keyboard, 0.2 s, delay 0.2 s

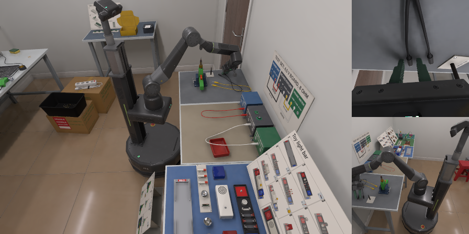R 351 880 1446, -18 81 55, -95 0 -30, 26. Base. Camera 1699, -4 68 73, 100 6 0

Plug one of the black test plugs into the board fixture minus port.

> x26
